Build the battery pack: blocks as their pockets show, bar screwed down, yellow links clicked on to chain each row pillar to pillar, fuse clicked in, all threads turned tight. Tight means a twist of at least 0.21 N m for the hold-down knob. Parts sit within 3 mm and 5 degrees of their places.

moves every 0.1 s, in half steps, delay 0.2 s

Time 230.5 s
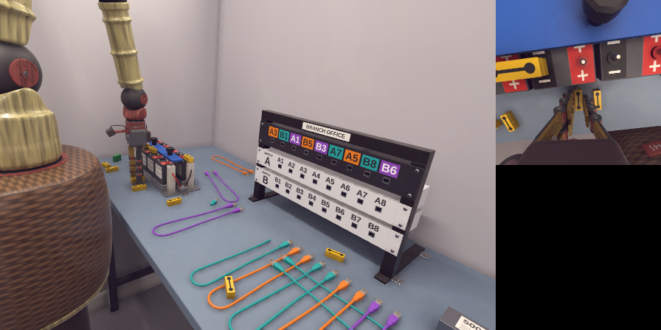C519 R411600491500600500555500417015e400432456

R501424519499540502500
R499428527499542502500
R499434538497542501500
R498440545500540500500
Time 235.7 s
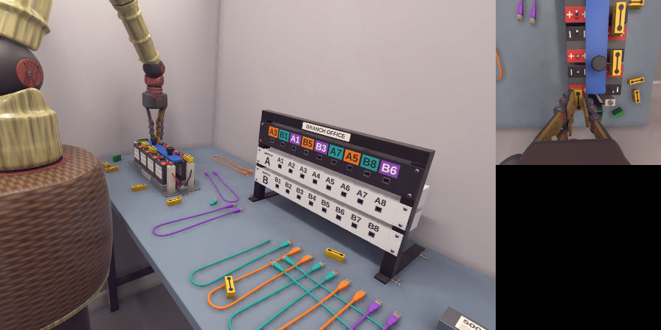C519 R410579552501600501424501435015e395438474

hold
hold
hold
hold
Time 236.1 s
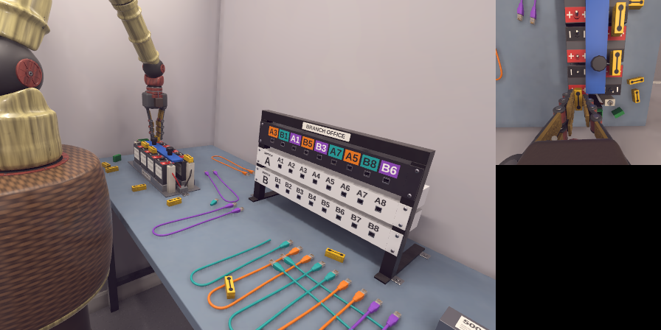C519 R410578552501600501424501435019e395438474

R499492497
R497480496
R487466490500500500504
R471456482500498500500
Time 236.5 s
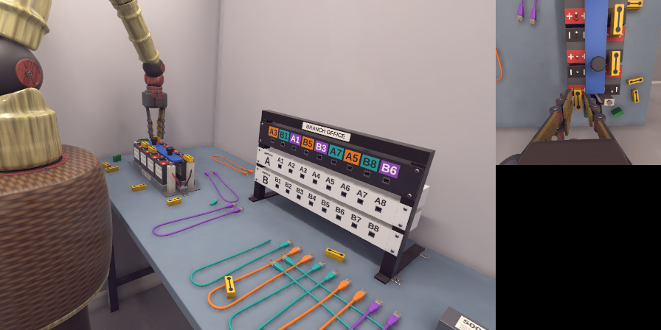C519 R410577552501600500424501435026e395438474

R447466468500496500500
R421488454500492500500
R403508444499490502500
R397516443499488502500
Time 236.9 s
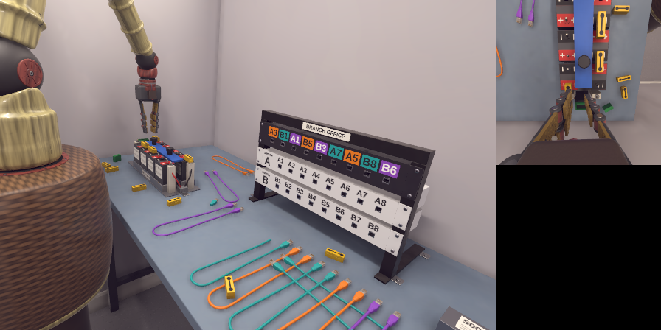C519 R402571548501600501425501434026e392432469

R399520444499488502500
R400524442499488502500
R408538447499488502500
R419560453499488502500
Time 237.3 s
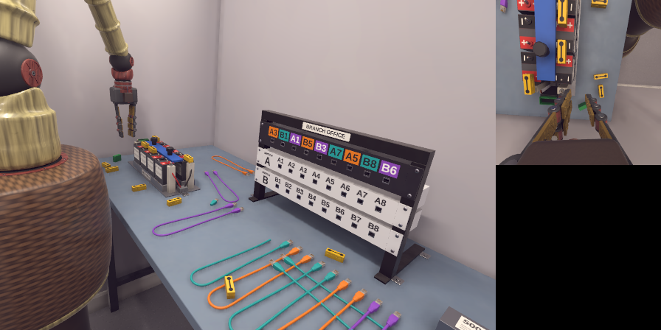C519 R381575537501600500431501428030e382429464

R438578463499488502500
R462582479499492502500
R482570488502494501500
R494548494502498501500
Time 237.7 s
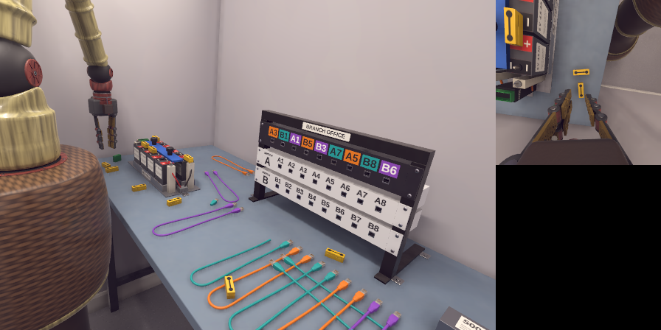C519 R366588529501600500437500422030e374432466

R498524495
hold
hold
hold
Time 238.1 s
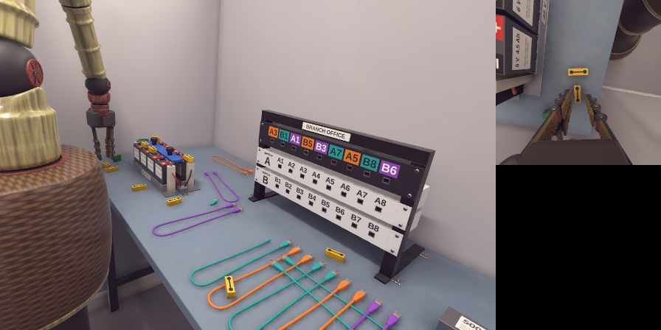C519 R365597528500600500438500421030e372439471

R501498498
hold
hold
R501498498
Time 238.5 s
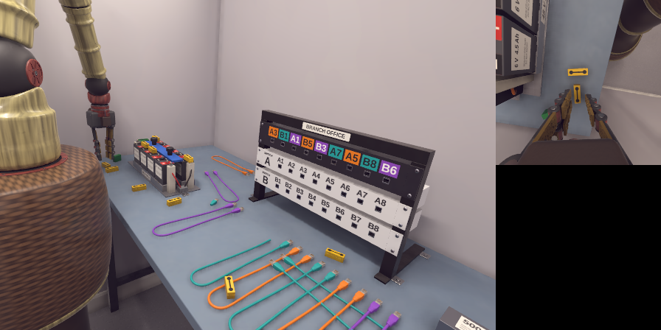C519 R365597528500600500438500421030e372439471

R501498498
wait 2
R501504498
R501512498
R503524499
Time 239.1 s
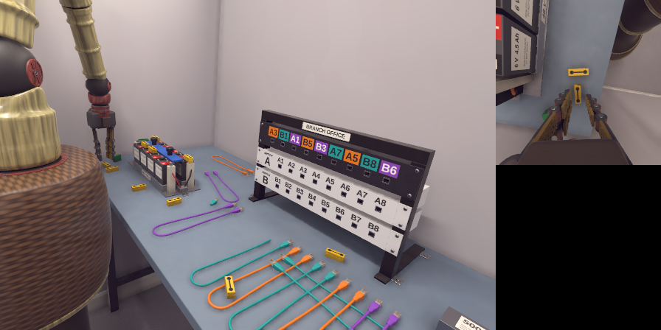C519 R365598528500600500438500421030e372439472

R502528501
R501526498
R499516497
R500506496
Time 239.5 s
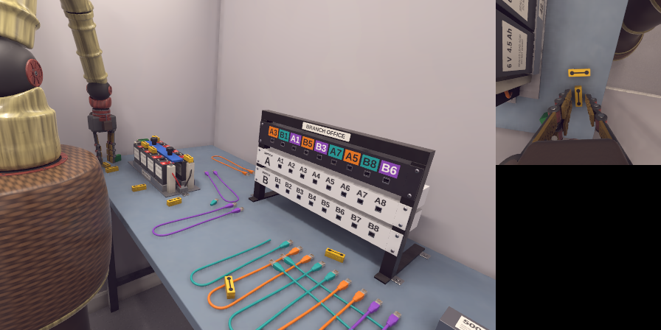C519 R365602529500600500438500421030e372443475

hold
hold
R501496498500500500471
hold
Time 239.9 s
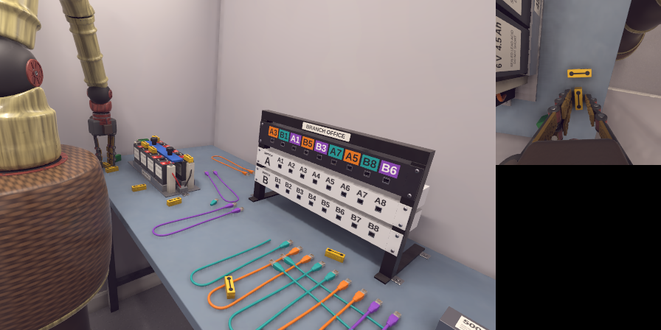C519 R365605528500600500438500421030e372444476

hold
hold
hold
hold
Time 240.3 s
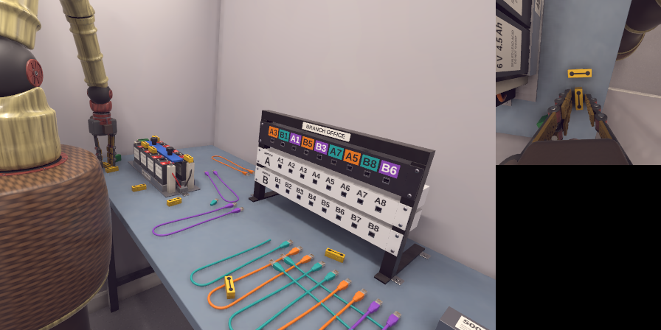C519 R365605529500600500438500421029e372445476

hold
hold
hold
hold
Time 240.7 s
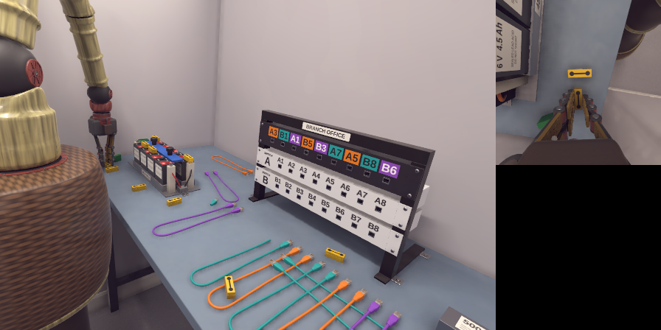C519 R365605529500600500438500421016e372445476

hold
R499486497
R502472497
R505448498500504500500
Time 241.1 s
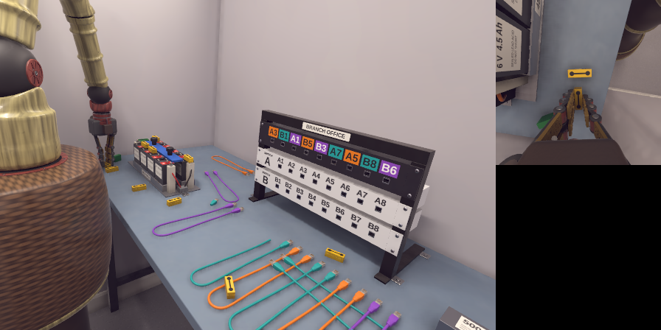C519 R365605529500600500438500421015e372445476

R513430501500506500500
R526410510500510500500
R544402515499514502500
R563406523497516501500
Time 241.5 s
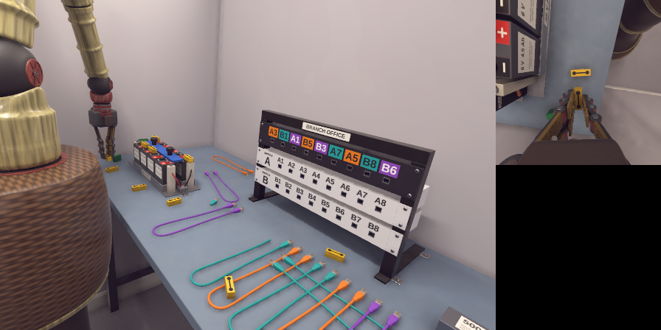C519 R367594529500600501436501423015e373439471

R576416528498516499500
R585428533499516497500
R586438534499514497500
R578460529498512499500
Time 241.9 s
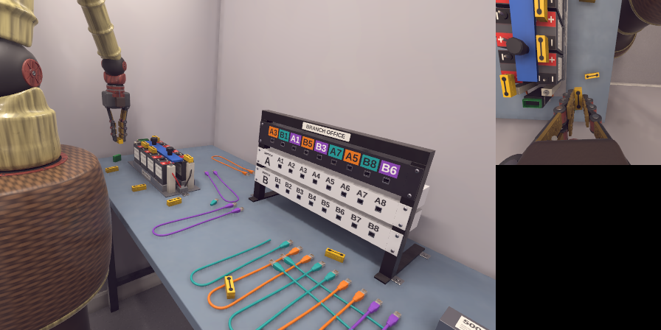C519 R380577535499600500428500431015e380430464

R563484523500510500500
R537508511
R517514503
R504512497
